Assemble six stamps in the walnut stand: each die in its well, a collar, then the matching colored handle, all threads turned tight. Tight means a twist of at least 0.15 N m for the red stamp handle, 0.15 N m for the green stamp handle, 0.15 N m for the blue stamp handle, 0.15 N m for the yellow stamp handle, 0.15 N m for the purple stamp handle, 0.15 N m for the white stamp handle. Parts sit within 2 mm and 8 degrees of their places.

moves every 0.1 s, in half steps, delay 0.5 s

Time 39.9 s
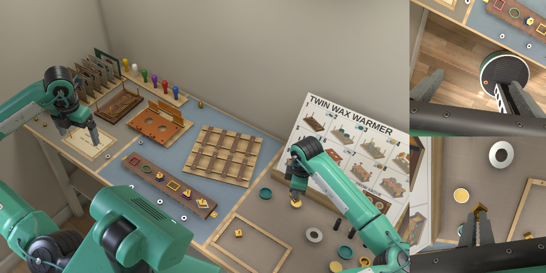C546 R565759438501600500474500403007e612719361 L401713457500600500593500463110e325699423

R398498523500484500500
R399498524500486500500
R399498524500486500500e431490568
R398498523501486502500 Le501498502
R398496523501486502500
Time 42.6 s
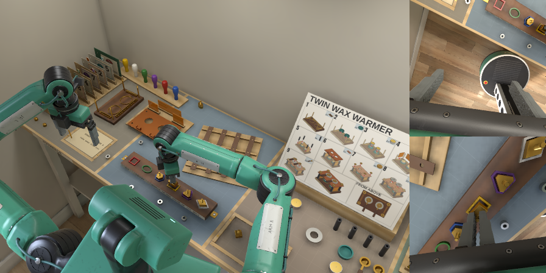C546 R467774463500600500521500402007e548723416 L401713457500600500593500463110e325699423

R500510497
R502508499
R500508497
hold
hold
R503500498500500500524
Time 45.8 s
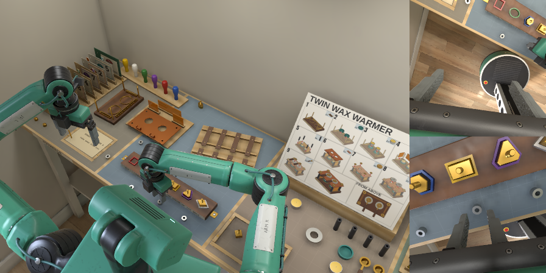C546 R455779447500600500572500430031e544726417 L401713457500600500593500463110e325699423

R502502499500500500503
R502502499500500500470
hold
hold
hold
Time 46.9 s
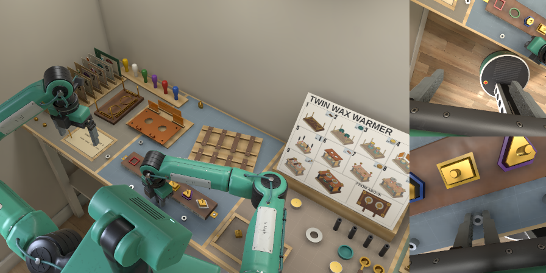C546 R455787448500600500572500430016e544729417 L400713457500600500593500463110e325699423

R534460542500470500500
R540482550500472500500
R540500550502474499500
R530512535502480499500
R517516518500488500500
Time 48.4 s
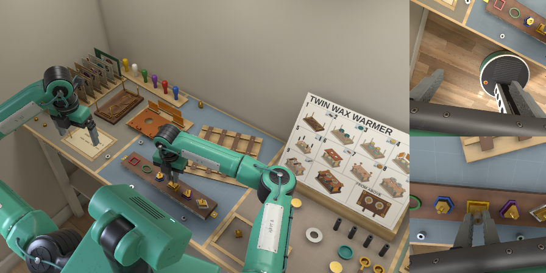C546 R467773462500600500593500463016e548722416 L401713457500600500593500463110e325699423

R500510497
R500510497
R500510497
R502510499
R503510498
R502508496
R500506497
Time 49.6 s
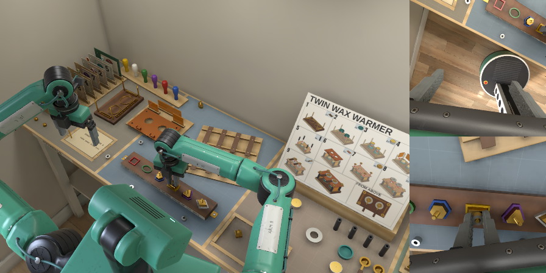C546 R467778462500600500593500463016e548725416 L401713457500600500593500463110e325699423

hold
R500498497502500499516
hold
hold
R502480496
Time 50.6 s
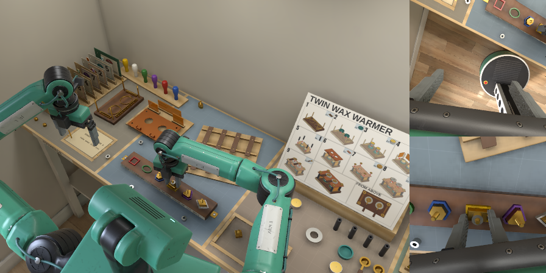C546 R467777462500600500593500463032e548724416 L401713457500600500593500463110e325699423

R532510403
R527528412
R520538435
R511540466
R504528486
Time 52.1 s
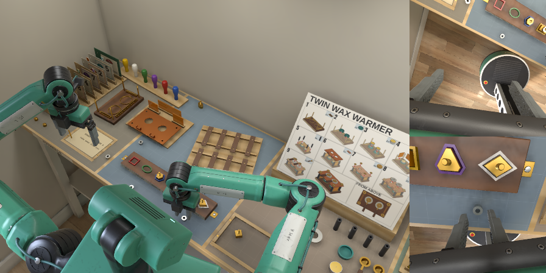C546 R477783430500600500593500463032e568728407 L400713457500600500593500463110e325699423

hold
hold
hold
R503490498
R502470499
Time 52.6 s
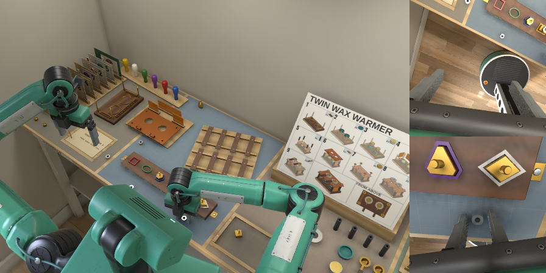C546 R477787431500600500593501463020e568731407 L401713457500600500593500463110e325699423

R502444506
R501424514
R505428535
R506448559
R509474572
R510496571
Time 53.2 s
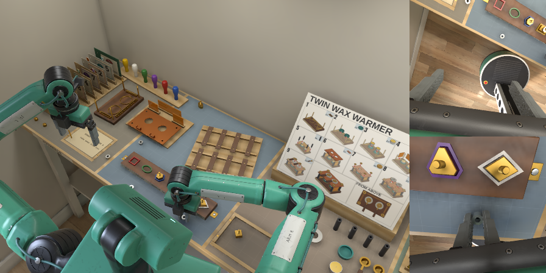C546 R478783431500600500593500463017e568727407 L401713457500600500593500463110e325699423

R509508557
R505516535
R501514514
R501506502
R502500499
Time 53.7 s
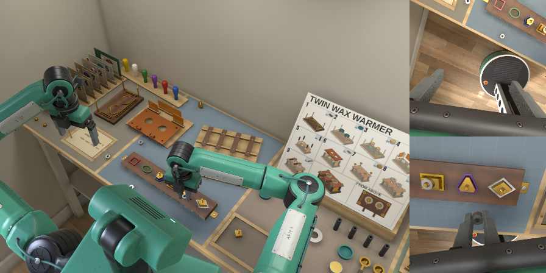C546 R479770447500600499593500463017e565721409 L400713457500600500593500463110e325699423

hold
hold
R500500497
R500504497
R500506497
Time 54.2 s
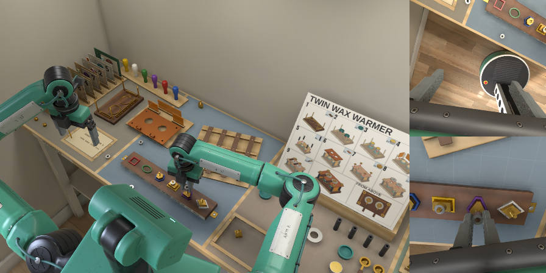C546 R480773452500600500593500463017e564722410 L401713457500600500593500463110e325699423

R500508497
R502510496
R502510496
R502508499
R502508499
R500510497
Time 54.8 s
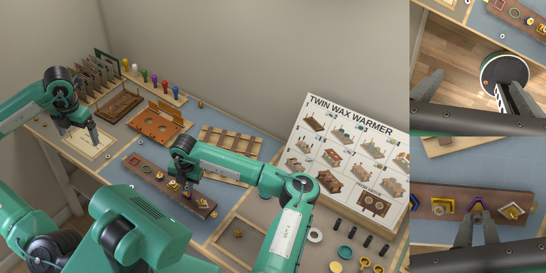C546 R480774453500600500593500463017e563723410 L401713457500600500593500463110e325699423

R500508497
R502508499
hold
R502500496
hold
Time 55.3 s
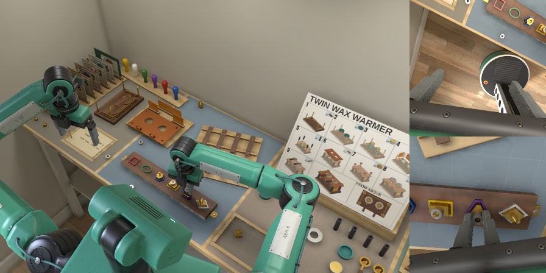C546 R480778452500600500593500463017e564725410 L401713457500600500593500463110e325699423

R500498497
hold
hold
R502498499500498500515
hold
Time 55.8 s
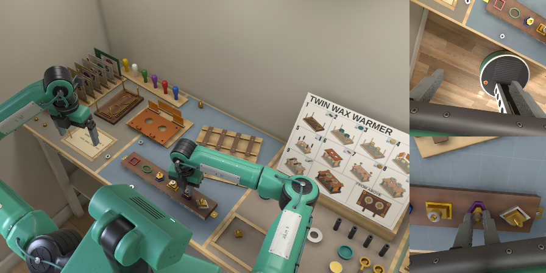C546 R480779452500600500593500463017e564725410 L401713457500600500593500463110e325699423

hold
hold
R502490496
R502466496
R513444494500502500500
R547440488
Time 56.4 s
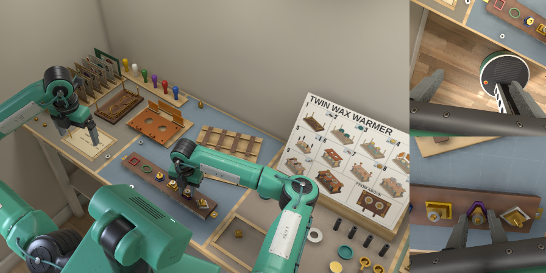C546 R480779453500600500593500464032e564725410 L401713457500600500593500463110e325699423

R578450482500504500500
R597468477
R603484475500504500500
R603492475500504500500
R604496476500504500500
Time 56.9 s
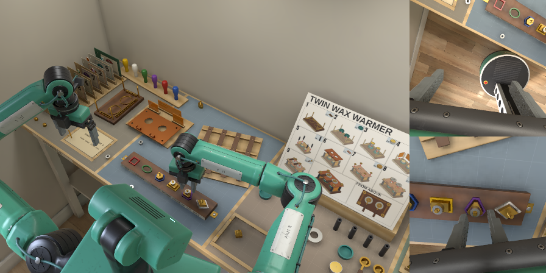C546 R484769451500600500593500463032e568720408 L400713457500600500593500463110e325699423

R604498476500504500500
R603498475500504500500
R603498475499506498500
R604500476499506498500
R604500476500504500500
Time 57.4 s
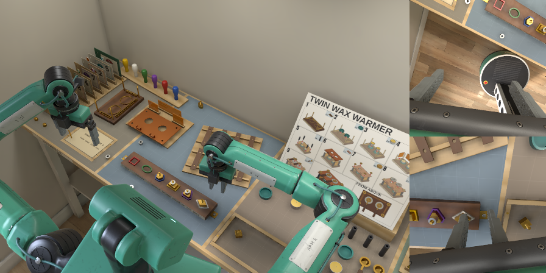C546 R515765445500600501591500459032e589719392 L401713457500600500593500463110e324699423

R604498476500504500500
R604498476500506500500
R604498476500506500500
R604498476500504500500
R603498475500504500500
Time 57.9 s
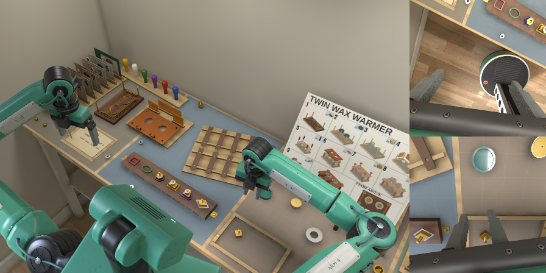C546 R541765439500600500589500455032e606720372 L401713457500600500593500463110e324699423

R603500475499504498500
R604500476499504498500
R602500477502504499500e515496445
R602502477502504499500e511494450
R598506478500504500500
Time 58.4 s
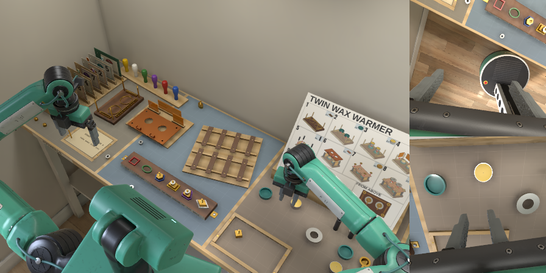C546 R570765433499600500587501451032e615721351 L401713457500600500593500463110e324699423

R585512481500504500500
R560520485
R535520490500502497500
R516512495
hold
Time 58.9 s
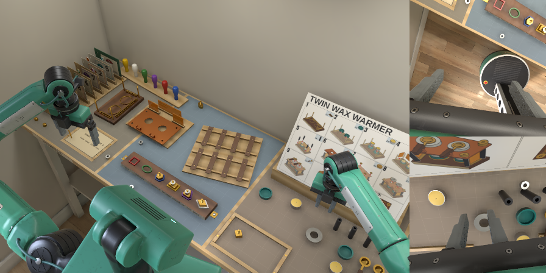C546 R598766427499600500586501448032e619721336 L401713456500600500593500463110e325699423

R497498500500500500500
hold
R503498495
R517498486
R531500478
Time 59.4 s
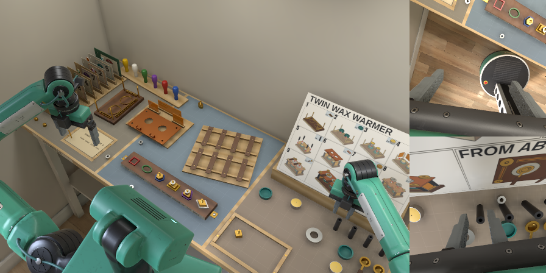C546 R608770425500600500585500447032e620722332 L401713457500600500593500463110e325699423

R540500473
R543500474
R534500478
R520504484
R508516494
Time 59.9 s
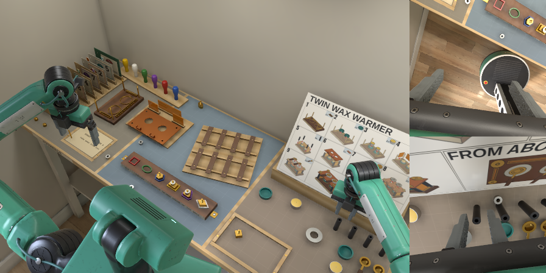C546 R612770422500600500585500447032e620722329 L401713457500600500593500463110e325699423

R502530499
R499540498
R498546497
R500548497
R500544497
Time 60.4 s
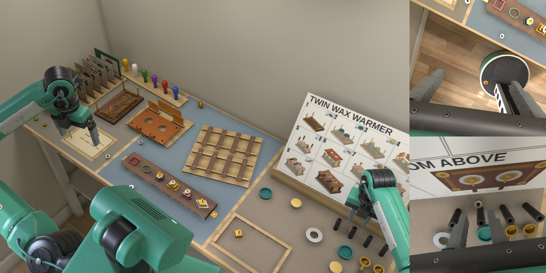C546 R619772418500600500585500447032e620723324 L401713456500600500593500463110e325699423

R499534498
R499522498
R499508498
hold
hold
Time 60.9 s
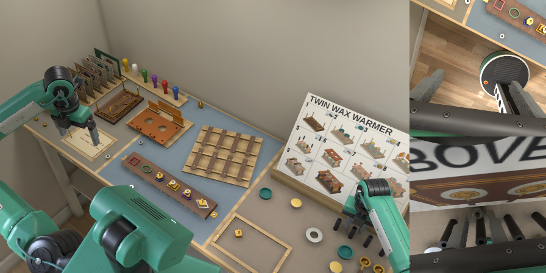C546 R619785418500600500585500447032e620726324 L401713457500600500593500463110e325699423

R499502498500500500469
hold
hold
hold
R499496498
R501482502e501488507
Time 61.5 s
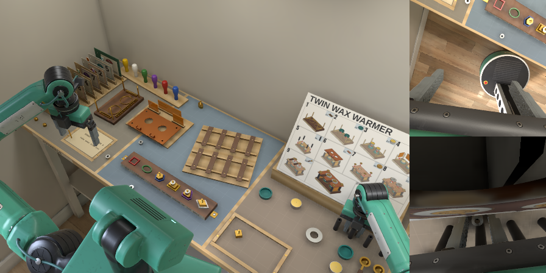C546 R619787418500600500585500447030e620727324 L401713456500600500593500463110e325699423

R502464503
R500450500
R499444498
R499440498
R490442500
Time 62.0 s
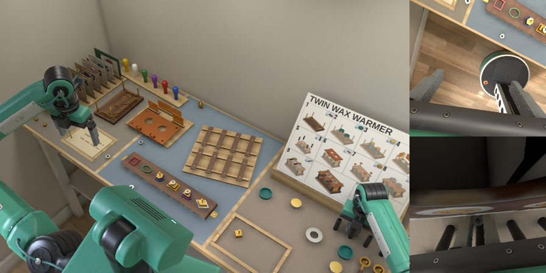C546 R620786418500600500585500447017e620726324 L401713457500600500593500463110e325699423

R464446506
R433454512500498500500
R408470517500496500500
R397484518498496501500
R393494519498496501500e496494549
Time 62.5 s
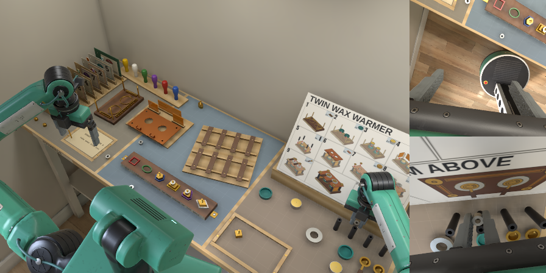C546 R619771418500600500585500447017e620722324 L401713456500600500593500463110e325699423

R393498519500494500500
R391498518
R394500518501496502500
R394500518500494503500
R394498518498494501500
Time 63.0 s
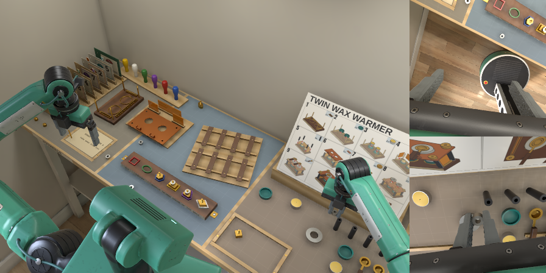C546 R595765423500600500586500449017e620721334 L401713457500600500593500463110e325699423

R394498518500496500500e474496577
R394498518501496502500e470494578
R395498519501494502500e464496580
R395498519500494500500
R395498519500496500500
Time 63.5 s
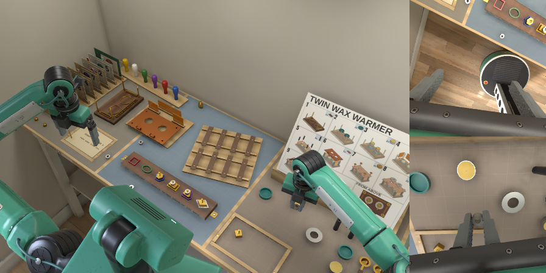C546 R565765429500600500589500454017e615721351 L401713457500600500593500463110e325699423

R394500518500496500500
R397500518501494502500
R397500518501494502500
R397502518501496502500
R397508518500496500500e429500572
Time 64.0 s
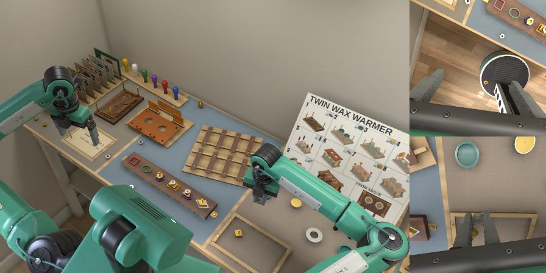C546 R535765435500600500591500458017e605720374 L401713457500600500593500463110e325699423

R406516516500496500500e429502562
R420524512501496502500e441508547
R449532507e463516527
R477528503e480520513
R494514499
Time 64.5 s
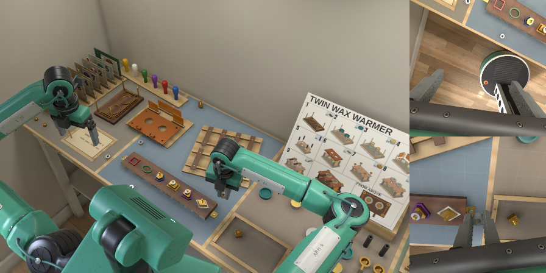C546 R506766441500600499592500462017e587720395 L400713457500600500593500463110e324699423

hold
hold
hold
R500500497
R502504499
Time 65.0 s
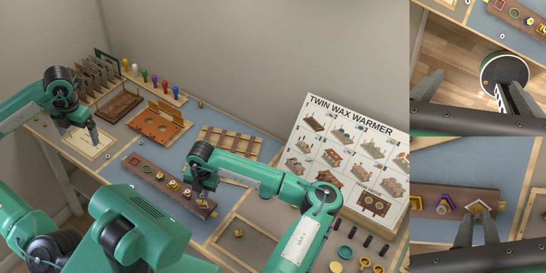C546 R493773443500600500593500463017e577723402 L401713457500600500593500463110e325699423

R502508499
R502508496
R502508496
R500510497
R502510499
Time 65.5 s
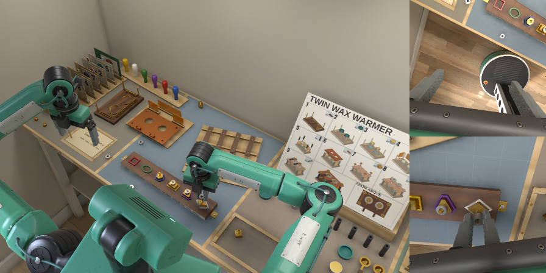C546 R493773443500600500593500463017e577724402 L400713457500600500593500463110e324699423

R502510499
R500508497
R500508497
R500508497
hold
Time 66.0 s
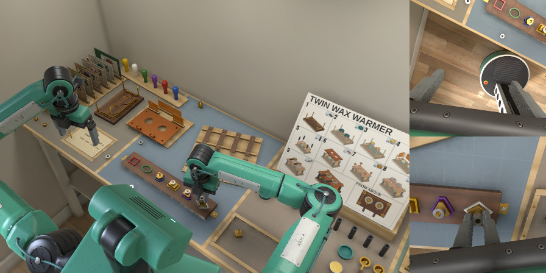C546 R493776443500600500593500463017e577725402 L401713457500600500593500463110e324699423

hold
hold
R500498497502500499515
hold
hold
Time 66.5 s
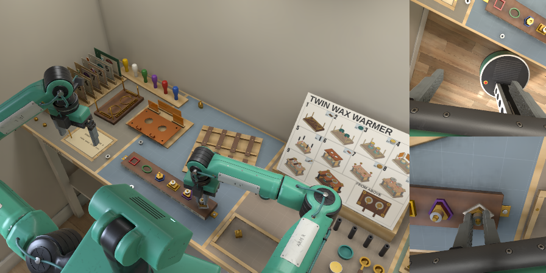C546 R493779443500600500593500463017e577727402 L401713457500600500593500463110e324699423

hold
R502486499 L512502493502500499460
R502462499 L533512487502500499460
R506438498 L558522480500500500460
R519418498 L580530472500500500460
R539416497 L590534469500500500468
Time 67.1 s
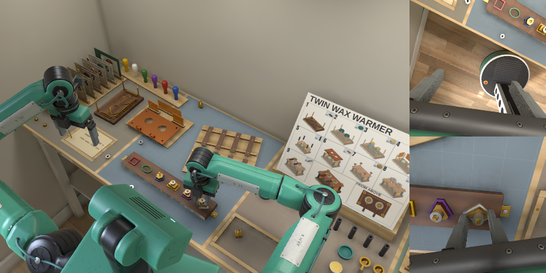C546 R493779443500600500593500463032e577726402 L401713457500600500593500463110e324699423

R563428496 L595536468e552466543
R584450497 L595536468e558464544
R596470495 L593536466e565468546
R600482494 L592538468e571472548
R602492496 L593538469e579472547
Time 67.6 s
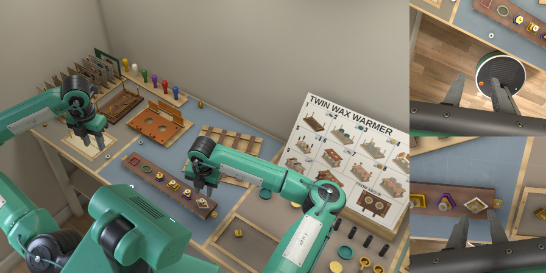C546 R497762443500600500593500463032e580717400 L417720451500600500593500463030e332694430

R600498497 L593536469e586474547
R602500496 L593536466e593476546
R603498495 L592536468e595480542
R600498494 L590536469e600486538
R600498497 L592538471e604490535
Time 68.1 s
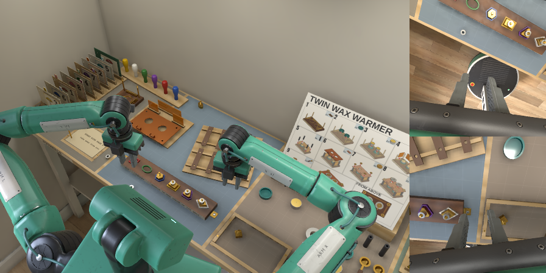C546 R523754443500600500593500463032e596715386 L442731443499600500593501463030e350685442

R600500497 L592538471e608494529
R597502497 L590538469e608498524
R592504496 L592536468e609502518
R576510496 L590536469e608508514
R553514496 L589536470e606512508
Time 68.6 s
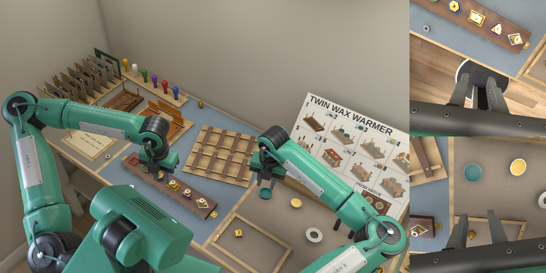C546 R552754442500600500593500463032e608716369 L468742434499600500593501463030e377679453

R532512498 L587538471e605518503
L589538470e603520497
R500498500 L586540470e601522491
L584544471e598528488
L577550475e588534489
